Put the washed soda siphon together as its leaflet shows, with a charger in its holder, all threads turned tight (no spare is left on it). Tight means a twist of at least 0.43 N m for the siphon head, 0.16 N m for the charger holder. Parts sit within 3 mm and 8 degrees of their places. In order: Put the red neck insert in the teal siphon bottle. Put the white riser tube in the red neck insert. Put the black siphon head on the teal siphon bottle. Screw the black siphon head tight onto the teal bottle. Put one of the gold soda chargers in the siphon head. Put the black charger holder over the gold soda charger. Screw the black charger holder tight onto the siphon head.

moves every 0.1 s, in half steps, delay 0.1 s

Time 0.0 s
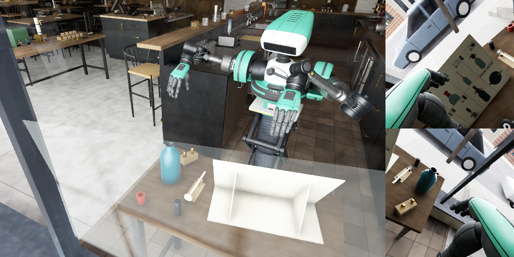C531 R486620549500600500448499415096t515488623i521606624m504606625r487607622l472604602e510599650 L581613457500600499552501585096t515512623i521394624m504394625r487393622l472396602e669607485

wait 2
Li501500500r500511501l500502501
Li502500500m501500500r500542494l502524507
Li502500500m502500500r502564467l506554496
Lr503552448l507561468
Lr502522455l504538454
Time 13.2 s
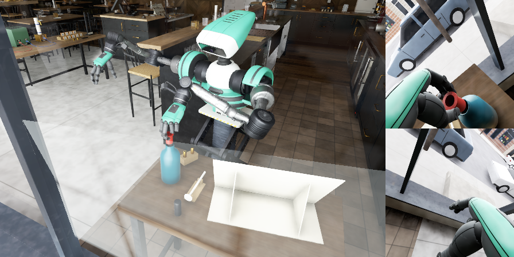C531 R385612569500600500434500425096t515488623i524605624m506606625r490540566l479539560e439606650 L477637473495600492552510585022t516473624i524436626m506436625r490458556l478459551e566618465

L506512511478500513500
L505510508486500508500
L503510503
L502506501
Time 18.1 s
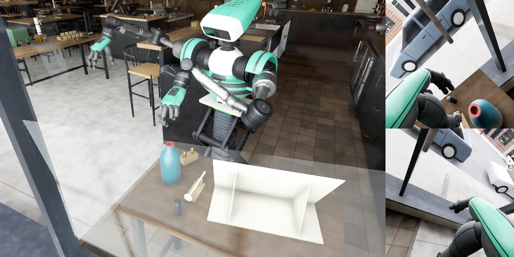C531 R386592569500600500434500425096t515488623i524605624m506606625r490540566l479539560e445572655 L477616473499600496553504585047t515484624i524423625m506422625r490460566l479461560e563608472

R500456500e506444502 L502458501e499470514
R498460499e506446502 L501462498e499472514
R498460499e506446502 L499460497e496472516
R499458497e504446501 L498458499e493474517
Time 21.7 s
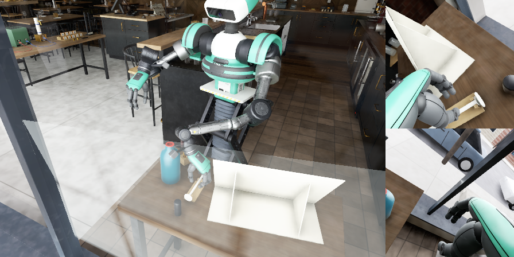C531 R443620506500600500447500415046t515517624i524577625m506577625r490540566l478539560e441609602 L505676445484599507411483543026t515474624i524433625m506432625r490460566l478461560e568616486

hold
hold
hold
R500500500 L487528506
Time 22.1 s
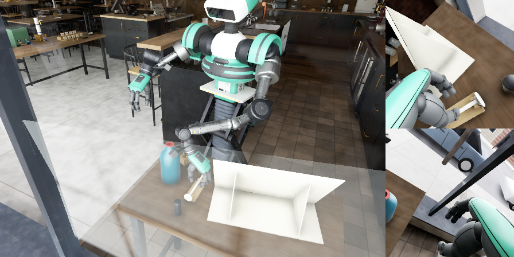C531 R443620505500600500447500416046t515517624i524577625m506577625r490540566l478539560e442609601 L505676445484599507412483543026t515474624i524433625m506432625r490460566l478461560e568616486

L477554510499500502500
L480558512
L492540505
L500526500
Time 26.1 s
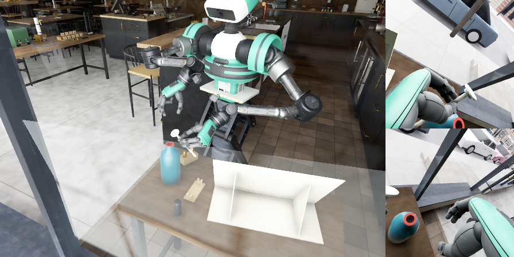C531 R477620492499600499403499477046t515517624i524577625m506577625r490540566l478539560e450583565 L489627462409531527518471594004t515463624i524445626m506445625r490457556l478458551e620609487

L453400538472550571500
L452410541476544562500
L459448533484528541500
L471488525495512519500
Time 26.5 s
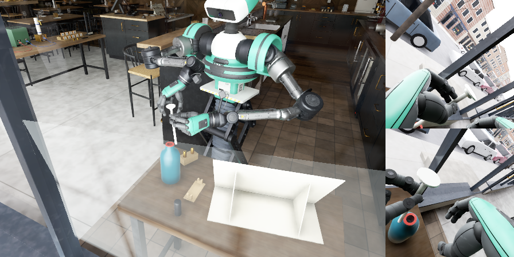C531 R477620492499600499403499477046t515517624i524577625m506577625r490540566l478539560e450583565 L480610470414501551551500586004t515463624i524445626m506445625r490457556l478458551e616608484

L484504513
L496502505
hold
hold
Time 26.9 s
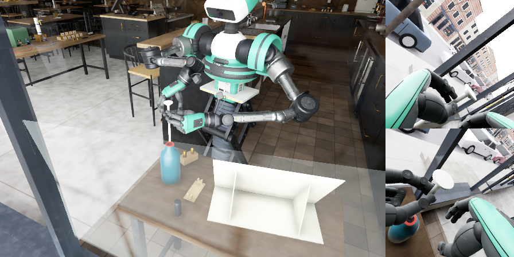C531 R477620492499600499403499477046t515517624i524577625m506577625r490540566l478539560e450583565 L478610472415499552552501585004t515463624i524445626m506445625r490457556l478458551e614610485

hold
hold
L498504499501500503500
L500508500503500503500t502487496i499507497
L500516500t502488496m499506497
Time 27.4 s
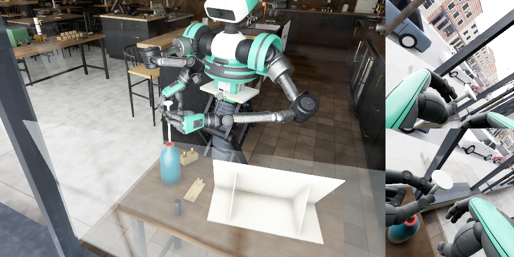C531 R477620492499600499403499477046t515517624i524577625m506577625r490540566l478539560e450583565 L478611472415498552552501585004t515463624i524445625m506445625r490457556l478458551e614611485

L500524500
L500546500i499506498
L500566500
L499576502
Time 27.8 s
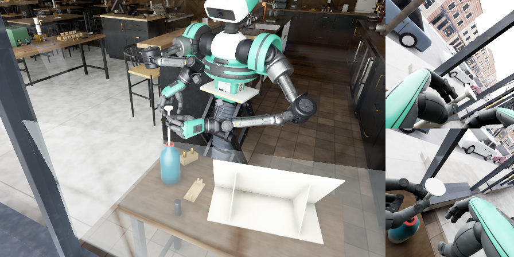C531 R477620492499600499403499477046t515517624i524577625m506577625r490540566l478539560e450583565 L478620472415497552552501585004t515464624i524445625m506445625r490457556l478458551e613614487

R500500494 L499578502
R498496461501502498500e518466475 L499578502
R497494424503502499500e536438456 L499574502e485526518
R496504404e551432447 L500546500e489518513
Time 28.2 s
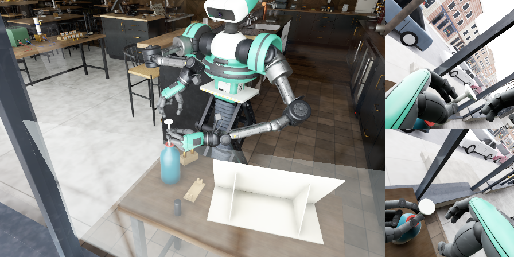C531 R477619485500600500403500478046t515517624i524577625m506577625r490540566l478539560e453577561 L478635472415497552552501585004t516464624i524445625m506445625r490457556l478458551e610619490

R496522411503500499500e556466451 L503520499t501489497m500505498e495510507
R496530445e538496470
R498532478t500503500i500497500m500497500
R498528499t500505500i500492500m500495500
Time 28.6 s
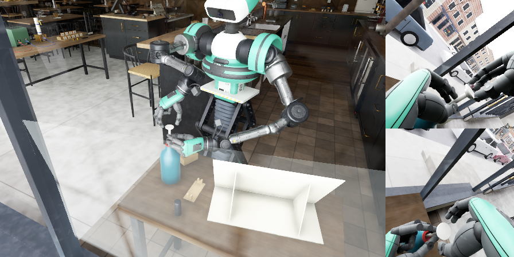C531 R476625472501600501403501478045t515517624i524577625m506577625r490540566l478539560e461574554 L478637472415497552552501585004t515464624i524445625m506444625r490457556l478458551e609620490

R499520502i500495500m500495500
Rt500504500i500495500m500495500
Rt500504500i500496500m500495500 L500500500
R502500501m500496500
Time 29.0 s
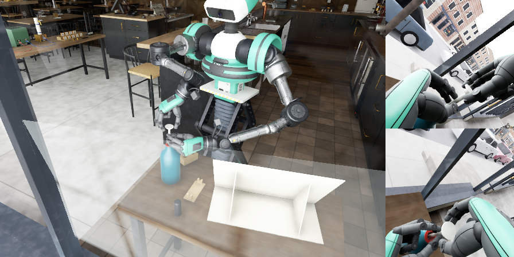C531 R476627473501600501403501478033t515522624i524570625m506570625r490540566l478539560e461575554 L478637472415497552552501586004t515464624i524445625m506444625r490457556l478458551e609620490

Rt500504500 Lt501491497i498504498m500504498
Ri500498499m500498499 Lt500497499i499502499m500501499
Rt500508498i500496499m500496498r500501498l501500498 L500502500t500501500i500499500m500499500
Rt501512497i499494499m500493498r500500497 L500504500t500501500i501499500m500499500
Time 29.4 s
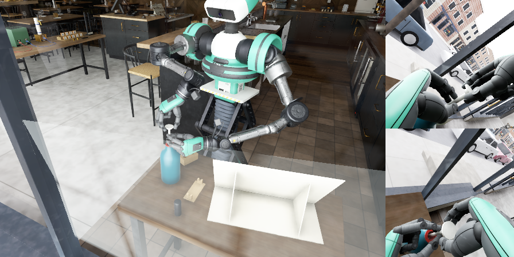C531 R476627473501600501403501478027t515525624i524567625m506568625r490540566l479539559e461575554 L478637472415497552552501585006t515465624i524444625m506443625r490457556l478458551e609620490

Rt501509498m500495499l501500497 Lt500502500i501498500m500498500
Rt500506499m500496499r500500497 L500502500t500504500i500494500m500495500r500501501l500501501
Rt499498501i500502500m500501500r500500497l501500497 L503502499t500509500i500490500m500491500r500502504
Rt499497502i501501501m500500501r500500497 L510502495t500510500i499489500m500489500l501502505
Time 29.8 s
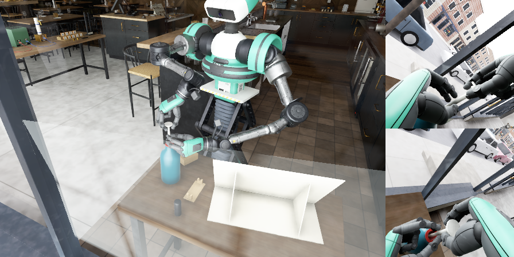C531 R476627473501600501403501478014t516534623i523562624m506563624r490540562l479539556e461575554 L478638472415497552552501585015t515469624i524439625m506439625r490458557l478459552e609620491

Rt500497501i501503501m500503501r500501498l500501498 L522502487t500507500r500501507
L546500471l500501503
R500502500t500499500i500502500l500501500 L568502458r500500504l500500502
R500524500t500498500r500501501l500500501 L579502451i500499500r500500502l500500502
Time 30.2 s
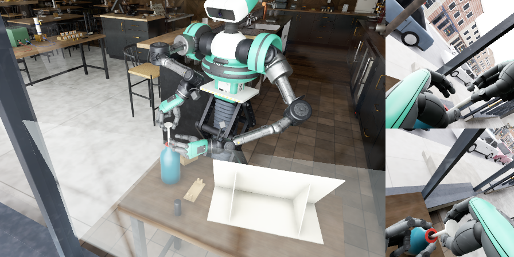C531 R476627473501600501403501478020t515531624i524565625m506566625r490541560l479540554e461575554 L486639467414497552552501586030t515475624i524431625m506431625r490459564l478461556e615616489

R502550501i500501500m500501500r500500502l500500502 L573502455r500500502
R502570501t500498500i500501500r500500502l500499502 L546500471l500500502
R500570500r500500502l500499502
R497560501r500500502e504520501 L500500500
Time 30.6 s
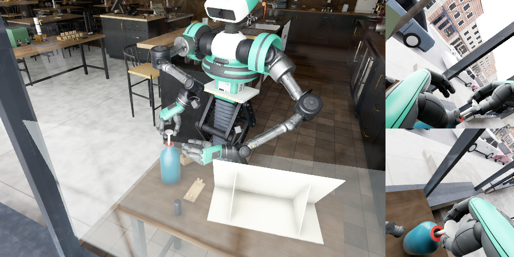C531 R476639473501600501402501478023t515528624i524566625m506567625r490541562l478539556e462581554 L496639461414497552552501586030t515476624i524431625m506431625r490459566l478461559e620610488

R499542502t500499500l501500502e504514500 Ll501500501
R499522502
R502510501r500500501
R500504500t500499500i500501500m500501500
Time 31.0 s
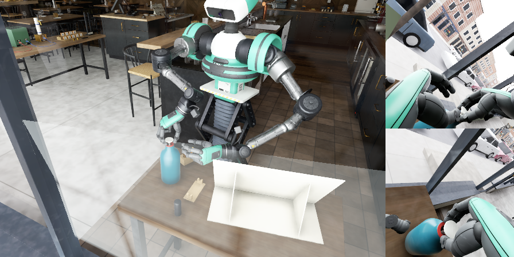C531 R476645473500600501403501478024t515528624i524566625m506567625r490541564l479539558e463583554 L496639461415497552552501585030t515476624i524431625m506431625r490459566l479461560e620610488

R500504500t500497501i500503500m500503501r500500501l500500501
Rt500494501i500506500m500506501r500500502
R500504500t500496500i500503500m500505501
Rt500494500i500505500m501509501
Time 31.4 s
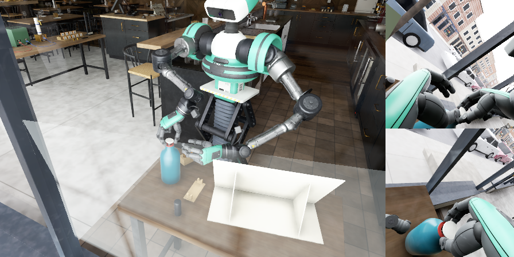C531 R476646473500600501403500478031t515523624i524571625m506568624r490541566l479539559e463583554 L496639461415497552552501585030t515476624i524431625m506431625r490459566l479461560e620610488

R498502499m501510502
Rt500497500m501510502
Rm500504501
R499498502m500498500
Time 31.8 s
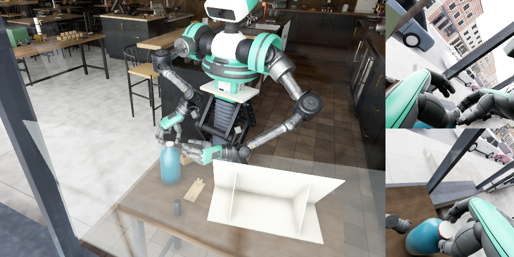C531 R476646473500600501403501478042t515519624i524574625m507578626r490541566l479539559e463584554 L496639461415497552552501585030t515476624i524431625m506431625r490459566l479461560e620610488

hold
hold
hold
hold
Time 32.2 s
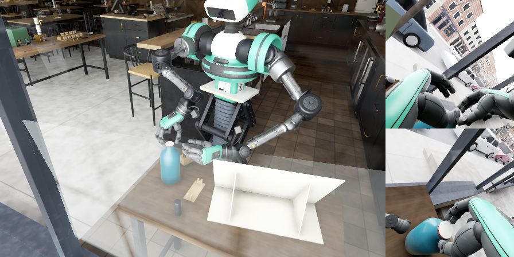C531 R476646473501600501403501478040t515519624i524574625m507575626r490541566l479539559e463584554 L496639461415497552552501585030t515476624i524431625m506431625r490459566l479461560e620610488

hold
hold
hold
hold
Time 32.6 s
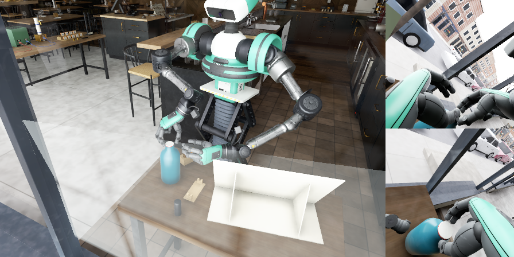C531 R476646473501600501403501478040t515519624i524574625m507575626r490541566l479539559e463584554 L496639461415497552552501585030t515476624i524431625m506431625r490459566l479461560e620610488

hold
hold
hold
hold
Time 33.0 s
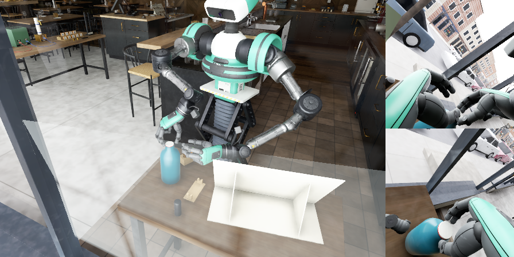C531 R476646473501600501403501478040t515519624i524574625m507575626r490541566l479539559e463584554 L496639461415497552552501585030t515476624i524431625m506431625r490459566l479461560e620610488

hold
hold
hold
R500492500t500497500i500503500m500502499 L530498512493492491500t500505500i500495500m500495500
R500484500 L557498524485482479500t500511500i500489500m500489500
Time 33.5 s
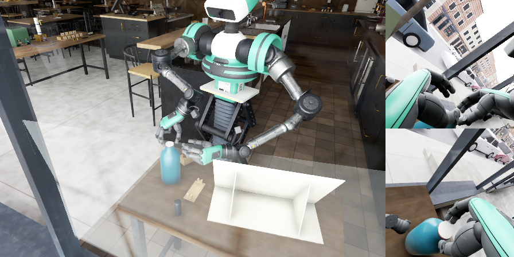C531 R476646473501600501403501478041t515519624i524575625m507575625r490541566l479539559e463583554 L497639461414499550550501586032t515476624i524430625m506430625r490459566l479461560e622610489

R502472501m500502500 L571500534480478473500t500516500i500485500m500485500
R504468501 L563504535479482472500i500488500m500488500
R502466501 L560506534480484473500
R497466501498500499500t500503500i500497500m500497500 L561510530479484472500t500503500
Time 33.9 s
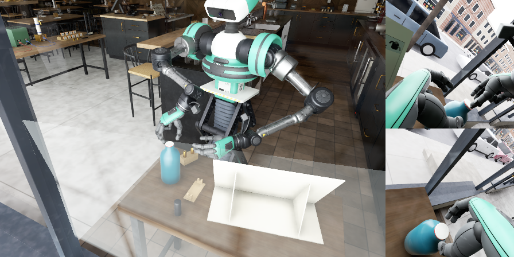C531 R477640473500600501402501478046t515517624i524577625m507577625r490541566l479539559e462581554 L510641467410523537539505592062t515492624i524414625m506414625r490459566l479461560e637607501

R488462508484496492500t501505500i500498500m499498500r500500499 L578518526474480462500
R479462520470490484500t500502500m500498500r500499500e424486563 L596526522468478451500
R464482537452486475500t500503500i500499500m500498500 L612534516466478439500
R454512551440482468500t500499500m500499500 L617540509466482433500
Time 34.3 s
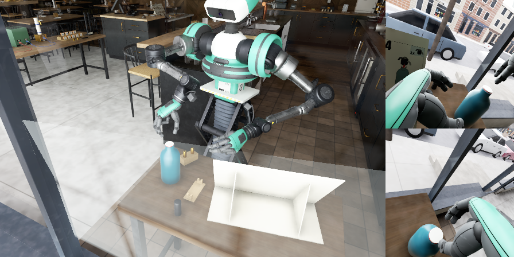C531 R473633475510598482404505472040t515520624i524575625m507575625r490540566l479539559e449579565 L529647471419556517528513595064t515493624i524414625m506414625r490459566l479461560e648610526

R449540555433480463500 L618546501468488428500
R451554548429480462500 L615552496473496425500
R458560542427480461500 L614556493480502426500e520462525
R464564537427480461500 L614556495488506427500e509484531
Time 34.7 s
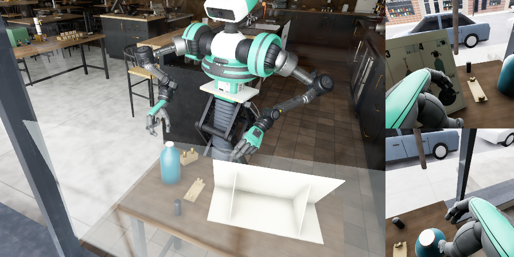C531 R464641483537574443411510455040t515519624i524574625m506574625r490540566l479539559e435593598 L553658471455589500532516593064t515493624i524414625m506414625r490459566l479461560e654603537

R472560534438480467500 L601550501493508440500e499504540
R476552527451484472500 L581542506498508454500e496510539
R482546519457486477500 L567538509499506463500e493512536
R484544513459488478500 L557532509500506468500e491514535
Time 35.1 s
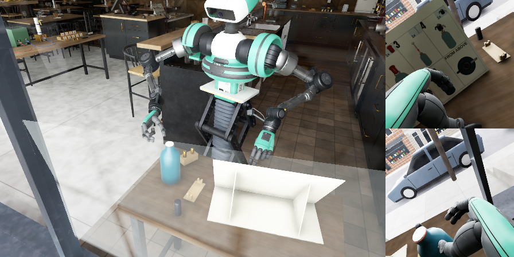C531 R460650488556541428419508441040t515519624i524574625m506574625r490540566l479539559e440608617 L571667471488599499540506591064t515493624i524414625m506414625r490459566l479461560e654604545

R487552512461488478500 L542528512502504479500e490514537
R485560511461490478500 L530524516502502490500e492510538
R484566513461492478500e619608486 L524520516e492506538
R493562506467494481500e595574464 L516516513e493504529
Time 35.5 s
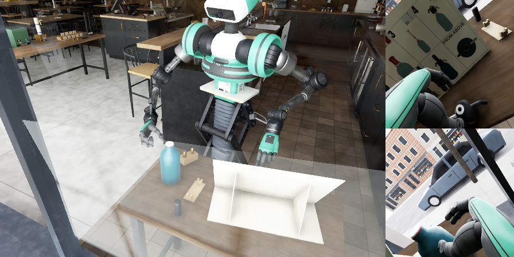C531 R458660490567513427426503433040t515519624i524574625m506574625r490540566l479539559e460631620 L579672474498600499542501591064t515493624i524414625m506414625r490459566l479461560e652606552

R511546489477498487500 L509508505501500498500e496502516
R521532478490500494500
R515516484
R505504493500500500500
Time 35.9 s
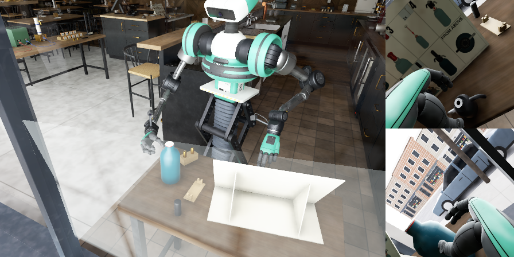C531 R461666488568501427427500432040t515519624i524574625m506574625r490540566l479539559e469637613 L580674475499600500542501591064t515493624i524414625m506414625r490459566l479461560e651606554

hold
hold
hold
hold
L498520499498502499500e487520512
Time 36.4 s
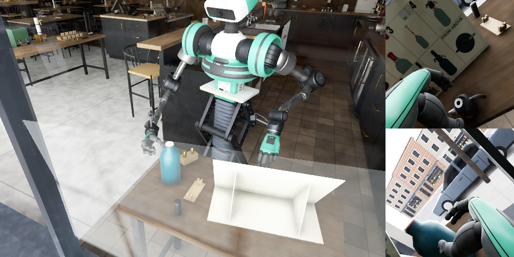C531 R461666488568501427427500432040t515519624i524574625m506574625r490540566l479539559e469637613 L580673475499600500542501591064t515493624i524414625m506414625r490459566l479461560e651606554

L494542500e475538520
L496558500e471542519
L497556501e479530509
L500548500e486520503
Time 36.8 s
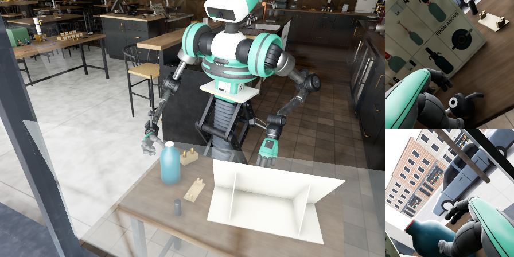C531 R461666488568501427427500432040t515519624i524574625m506574625r490540566l479539559e469637613 L579682475499600499543501590064t515493624i524414625m506414625r490459566l479461560e647613557

R500500500 L500534500t500497500i500503500m500503500e491512501
L500518500t500491500i500509500m500508500e496506500
Lt500488500i500512500m500512500e497502501
Lt500489500i500512500m500512500
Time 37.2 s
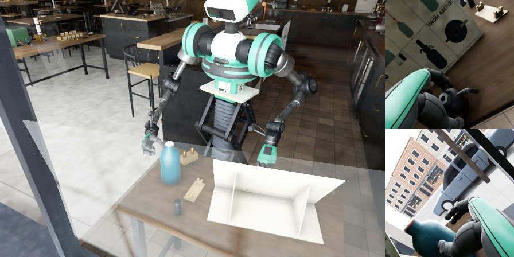C531 R461666488568501427427500432040t515519624i524574625m506574625r490540566l479539559e469637613 L579688475499600499543501590054t515488624i524420625m506419625r490459566l479461560e645615557

Lt500494500i500505500m500505500
Lt500496499i500501499m500501499
Lt501487498i499504499m500504498r500500498l500500498
Lt502479496i499508498m500508497r500500497
